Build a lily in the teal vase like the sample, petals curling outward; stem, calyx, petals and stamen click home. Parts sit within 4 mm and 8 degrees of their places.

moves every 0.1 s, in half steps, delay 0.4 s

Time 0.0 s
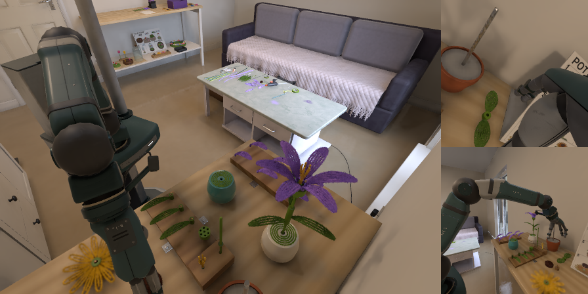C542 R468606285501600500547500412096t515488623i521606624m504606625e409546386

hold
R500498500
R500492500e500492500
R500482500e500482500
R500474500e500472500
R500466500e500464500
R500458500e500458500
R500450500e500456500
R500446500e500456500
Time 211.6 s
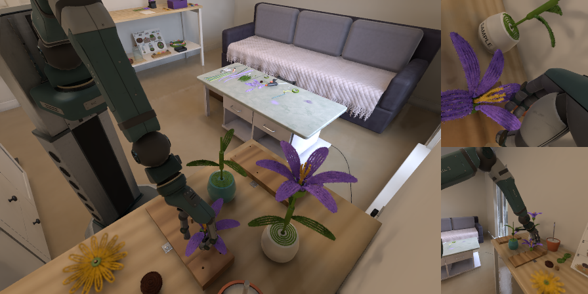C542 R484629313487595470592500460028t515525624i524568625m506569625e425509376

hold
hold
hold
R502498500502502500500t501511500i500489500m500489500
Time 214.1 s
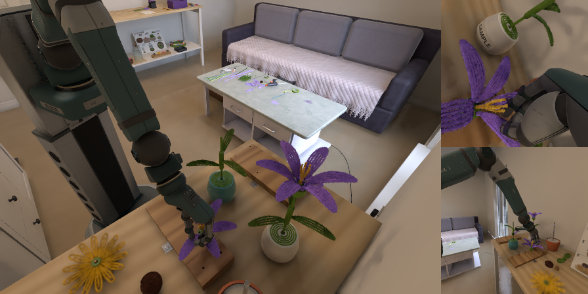C542 R484630314488596474590500457005t515537624i524557625m506556625e425509376

R502522506m501503501
R502524506t502496501
R502526506500498502500i500501500
R502528506t504495502m500503502
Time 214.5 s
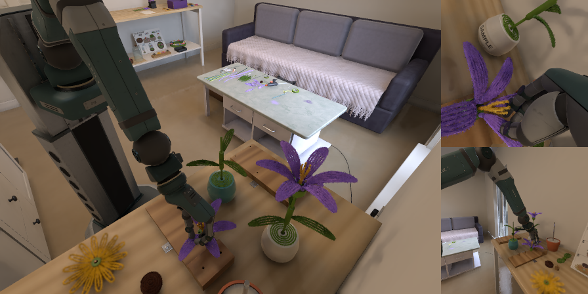C542 R484630314488596473590499457004t514537624i524557625m506556625e426510377

R502528506t505495502
R502526504t507495502m500500501
R500520500t508494502m500499499
R500512498502502500500
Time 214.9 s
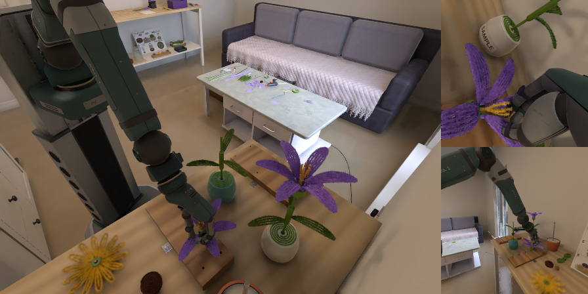C542 R484630315488595473591499458005t511538623i524557625m507558625e426510377

R500506496t508494502m500499499
R500498496t508494502
R500484496
R500470494500502500500
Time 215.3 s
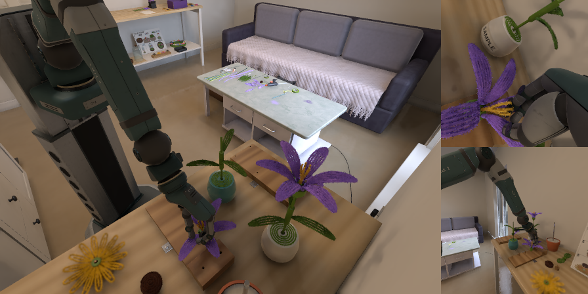C542 R484630315488595473591500458005t513538624i524557625m507558626e426509377

R498462494t498500500
R498464496t495504499
R500480498t495504499
hold
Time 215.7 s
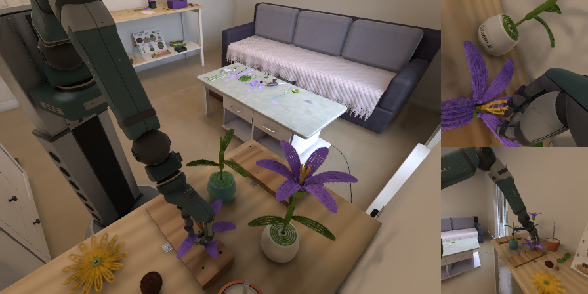C542 R484628314487596474590500457010t521532626i524557625m507558625e424507378

hold
hold
R496500496500508492500t499495499i500506500m500506500
R490500494502518484500t499490499i500511500m500511500
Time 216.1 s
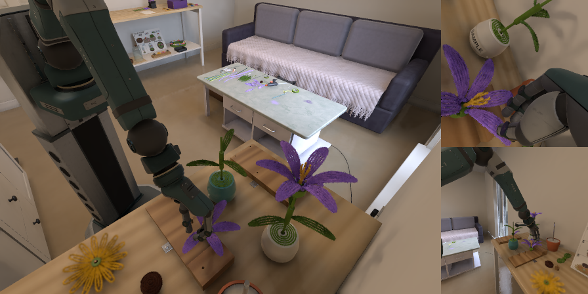C542 R484622313487596474590500457007t516535625i524557625m507558625e423505379

R482500490504530474500
R476500486506540462500t500494500
R470500484506546454500
R468502484506546450500
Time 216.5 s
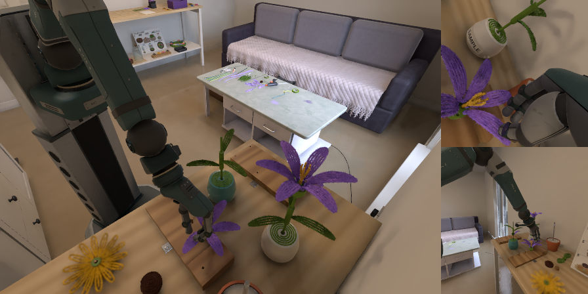C542 R483622313491596475587495451016t515531624i524563625m507563625e422505379

R470504484508542450500
R472508486508536454500
R480522490504524470500
R490534494502510486500
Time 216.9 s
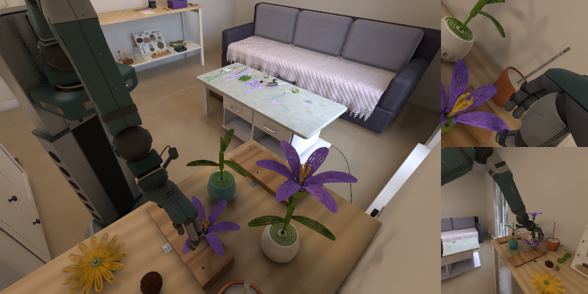C542 R479622310514597479564475427028t515525624i524568625m507568625e419504376

R498528498
R502510498
R510500492
R524500484500498500500
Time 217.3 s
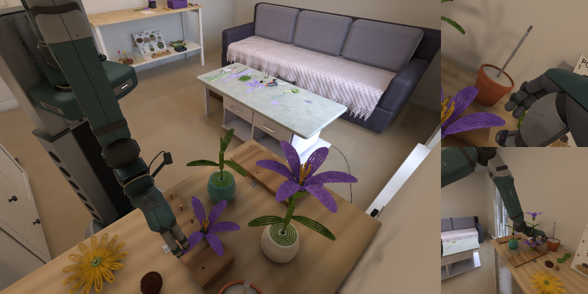C542 R475626308532592479543466416028t515525624i524568625m507569625e420509372

R536500476
R542500476500496500500
R544500480
R546500486500494500500
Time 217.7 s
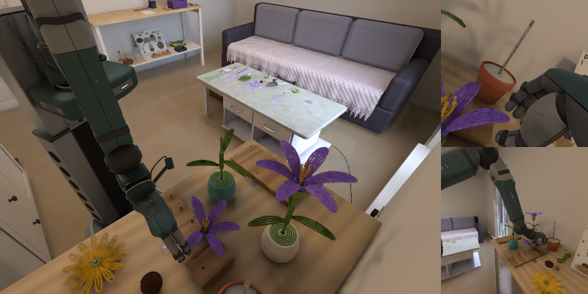C542 R478627306532592479543466416028t515525624i524568625m507569625e421511371

R546500492500494500500
R542498498498494500500
R534500502
R530500506500496498500
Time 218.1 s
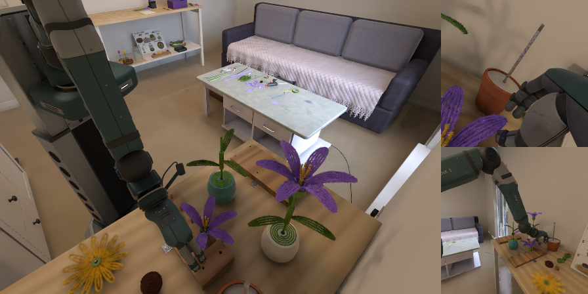C542 R487627302533592480545466417028t515525624i524568625m507569625e424515370

R526500506500496500500
R520500506500496500500
R512500504
R504498502
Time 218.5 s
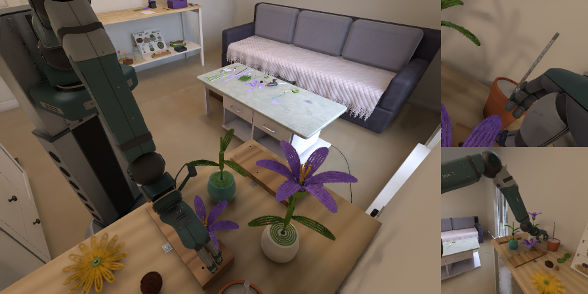C542 R495627302534592481548466419028t515525624i524568625m507569625e427517371

R494492496500502500500
R486484492
R486476492500502500500
R492474494500502500500
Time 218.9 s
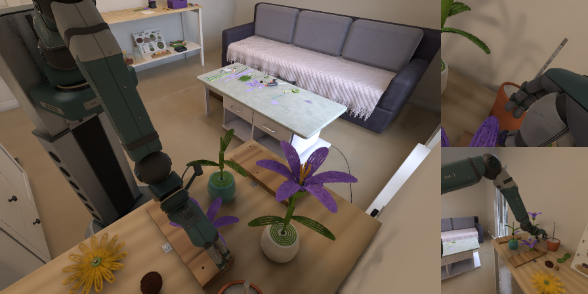C542 R497627303534592481549466420028t515525624i524568625m507569625e428518372

R496484496
R498494498
hold
hold
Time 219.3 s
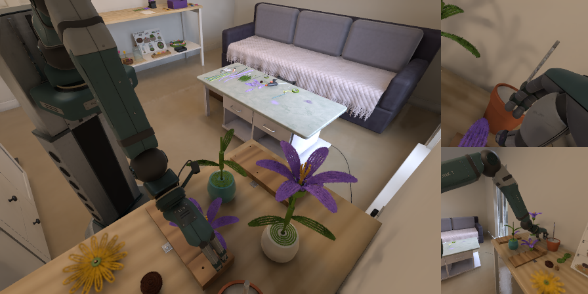C542 R495623301534592481548466419028t515525624i524568625m507569625e426515372

R506488516500496502500
R512476536498490506500
R523456564496482512500
R531438586496476516500
R537426602494470520500
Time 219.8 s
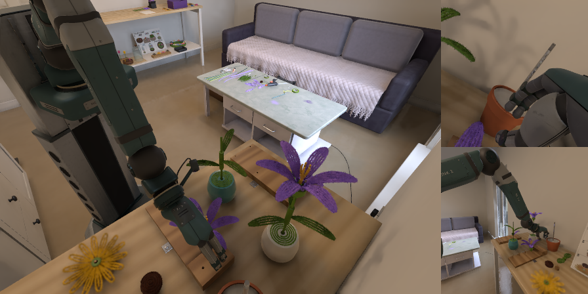C542 R495622301534592481548466419028t515525624i524568625m507569625e425513373

R539424610494466520500
R543426614494466522500
R549430612494464520500
R563450609492462520500
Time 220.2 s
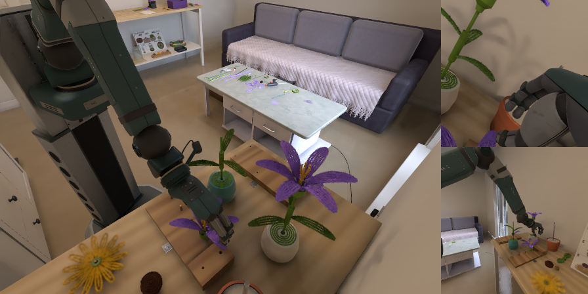C542 R500612315528594482562469428028t515525624i524568625m507569625e424502384

R579474603492460520500
R593504587492462518500
R599530569492466516500
R600548553494472514500
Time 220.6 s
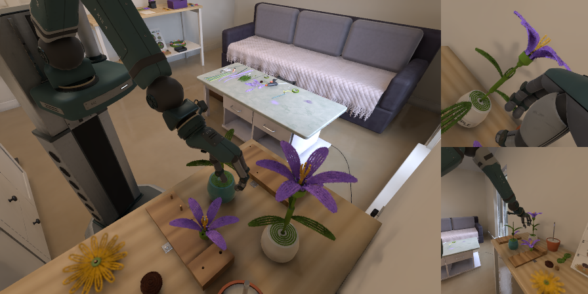C542 R508598338518597483581475447028t515525624i524568625m507569625e422492397

R600556545494474512500
R598560541494476510500
R598560539492476510500
R596560539492478508500
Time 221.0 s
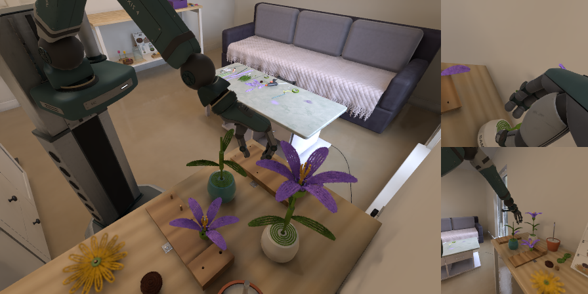C542 R528601355509598480595486474028t515525624i524568625m507569625e432499400

R596560539492478508500
R596560537492478508500
R592556535492480508500
R572546529494484506500
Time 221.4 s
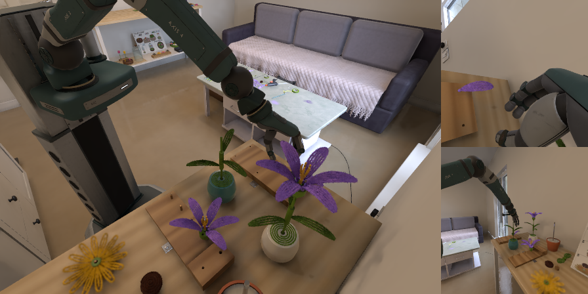C542 R546612362505597477599492489028t515525624i524568625m507569625e447516400

R550532520496490504500
R526516510498494500500
hold
hold
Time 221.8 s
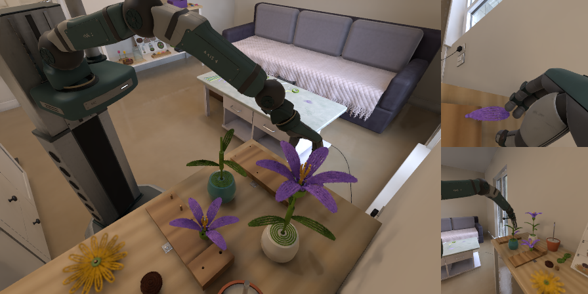C542 R564624369502596472600499505028t515525624i524568625m507569625e457540402

hold
R500514498t500496500i500504500m500504500
R500528498
R496540492500502500500
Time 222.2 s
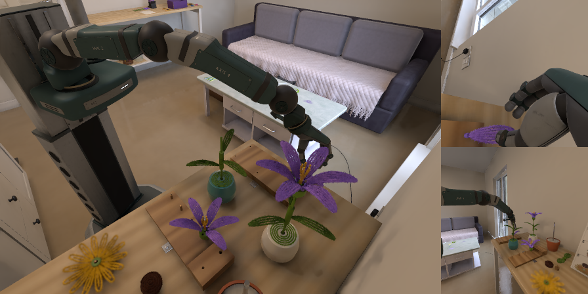C542 R569627371503596471600500508028t515525624i524568625m507569625e459547403

R490540486
R482528478500504500500
R476512472500506500500
R478500472500506500500
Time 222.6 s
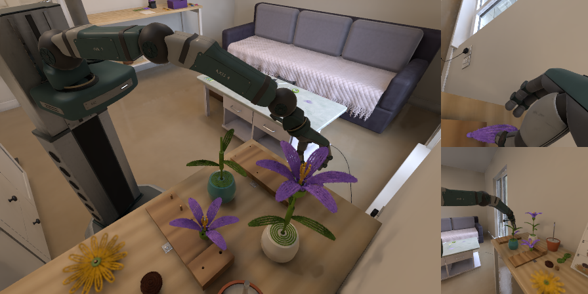C542 R569631370503596471600500508035t515522624i524572625m507572625e459550403

R482498474500504500500
R490500484
hold
hold
